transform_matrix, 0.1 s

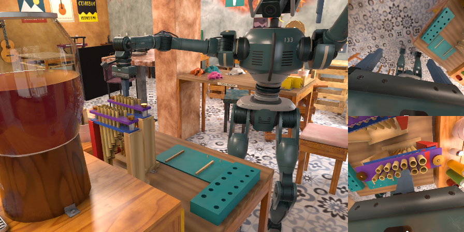R 434 -598 327, 1 -1 -100, -39 -92 0, 0. L 490 164 612, 0 0 -100, 0 -100 0, 110. Base. Camera 1423 -70 615, -90 -28 -34, -29 96 -2
right matrix: 0.919 -0.394 0.005 0.434 -0.394 -0.919 -0.007 -0.598 0.007 0.004 -1.000 0.327; gripper: 0.000
left matrix: 1.000 0.000 0.002 0.490 0.000 -1.000 -0.002 0.164 0.002 0.002 -1.000 0.612; gripper: 0.110
base: 0.000 0.000 0.000

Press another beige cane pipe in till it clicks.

right matrix: 0.919 -0.395 0.002 0.435 -0.395 -0.919 0.001 -0.599 0.001 -0.002 -1.000 0.329; gripper: 0.002
left matrix: 1.000 0.000 0.000 0.492 0.000 -1.000 0.000 0.162 0.000 0.000 -1.000 0.612
